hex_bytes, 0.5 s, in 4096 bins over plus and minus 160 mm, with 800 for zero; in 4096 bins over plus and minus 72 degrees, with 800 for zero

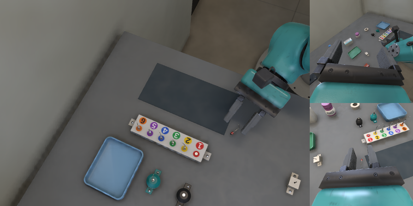R 138 592 203, -60 45 -67, -77 -10 63, 32. L 374 363 175, -85 24 -47, -35 42 84, 94. Camera 656, -5 92 39, 100 6 0

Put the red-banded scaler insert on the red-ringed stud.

71A7D482F79C82A8BCA9B800800800800800800000
